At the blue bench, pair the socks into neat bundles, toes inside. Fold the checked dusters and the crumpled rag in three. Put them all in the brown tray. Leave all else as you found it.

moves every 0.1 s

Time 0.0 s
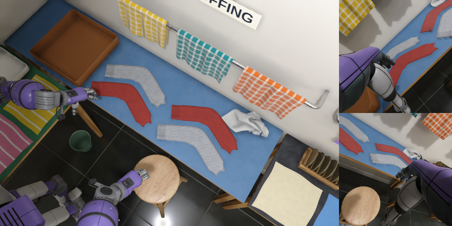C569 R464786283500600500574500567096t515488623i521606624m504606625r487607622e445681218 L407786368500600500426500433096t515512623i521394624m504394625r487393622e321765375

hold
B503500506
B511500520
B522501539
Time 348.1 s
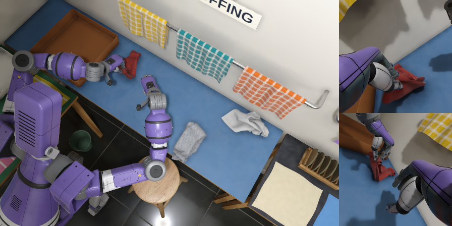C569 R474806398492596526471473592040t515519624i521574625m504575625r488575622e485800299 L440813430513597519445523420001t517464626i521447626m509448625r487453622e345764408

hold
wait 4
R500499500 L500493502501500499500
R500499499 L501485505502500498500
R499498499 L500476508503499498500
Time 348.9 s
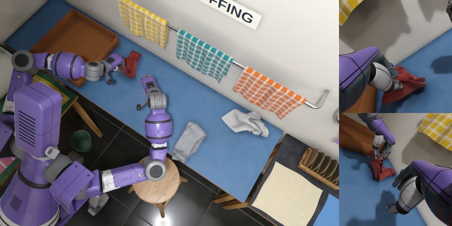C569 R474805398492596526471473592040t515519624i521574625m504575625r488575622e485800299 L440810431515597521445525420001t517464626i521447626m509448625r487453622e344764408

R499497498 L499472509504499498500e497489497
R499496498 L497470510504498498500e495486496
R499496498 L496469511504498497500
R498496498 L494471511504498497500e491497500
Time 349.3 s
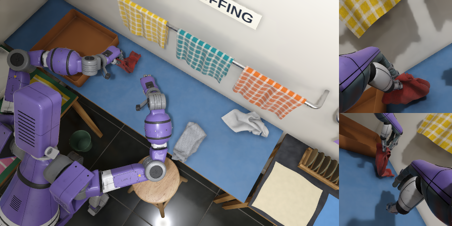C569 R473804397492596526471473592040t515519624i521574625m504575625r488575622e485800299 L440798435517595526448531420001t517464626i521447626m509448625r487453622e342759407

R498495498501500500500 L492471510504499498500e491500501
R497495498 L490472510504499498500e491500501
R496494498 L489470509504498498500e491503502
R495493498 L487470510503498498500
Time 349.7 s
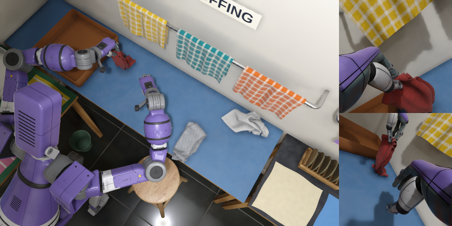C569 R472802397492596527471472592040t515519624i521574625m504575625r488575622e485799298 L436786439520593532451537421001t517464626i521447626m509448625r487453622e339759408

R495493499 L486471511503498498500e491500501
R494492499 L485473512503499498500e490503502
R493491499 L484477513503499498500
R493492499 L482482514503499499500
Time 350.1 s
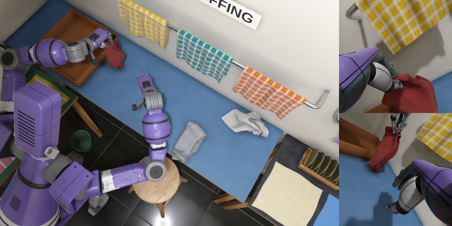C569 R469799396492596527471472592040t515519624i521574625m504575625r488575622e485797299 L430775444521591536453542422001t517464626i521447626m509448625r487453622e334760408

R493492499 L481483515503498499500
R492492499 L480486516
R491491500 L477486519501499499500e485507502
R491490500 L476488521502499499500
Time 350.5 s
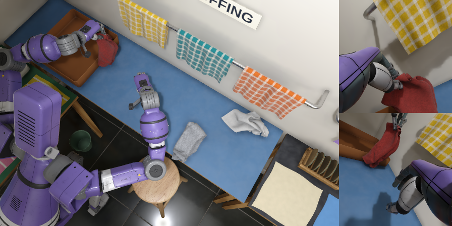C569 R466795396492596527471472592040t515519624i521574625m504575625r488575622e485796300 L421768451522590539455544422001t517464626i521447626m509448626r487453622e328761408

R490490501 L475491522502498499500
R490491501 L475493521502498499500
R490491501 L475495522
R490491501 L476497523501499499500
